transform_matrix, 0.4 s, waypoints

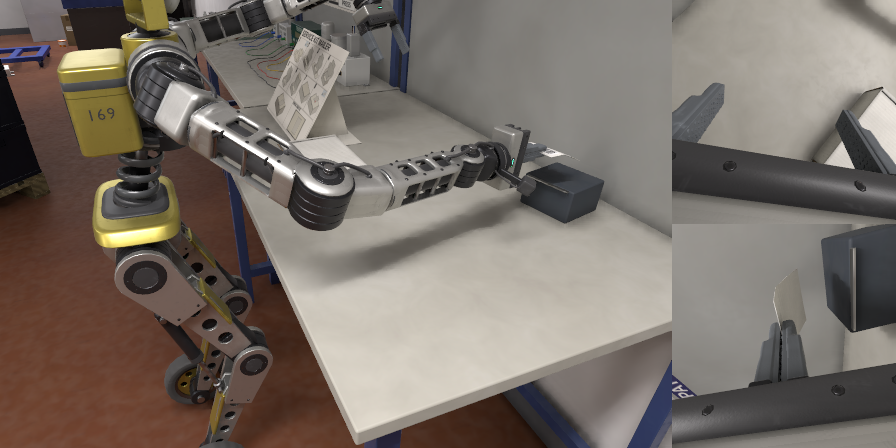R 709 -350 164, 98 19 -8, -8 -2 -100, 0. L 609 98 275, 28 -50 -82, -87 -49 0, 110. Base. Camera 26 -1020 528, 31 80 -52, 93 -36 -1
right matrix: 0.193 -0.083 0.978 0.709 -0.981 -0.017 0.192 -0.350 0.001 -0.996 -0.084 0.164; gripper: 0.000
left matrix: 0.404 -0.870 0.282 0.609 -0.713 -0.493 -0.500 0.098 0.574 0.001 -0.819 0.275; gripper: 0.110
base: 0.000 0.000 0.000

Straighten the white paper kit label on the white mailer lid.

right matrix: 0.194 -0.083 0.977 0.707 -0.981 -0.016 0.194 -0.350 0.000 -0.996 -0.085 0.197
left matrix: 0.406 -0.869 0.284 0.609 -0.712 -0.495 -0.498 0.098 0.573 0.000 -0.819 0.275
base: -0.001 0.000 0.000
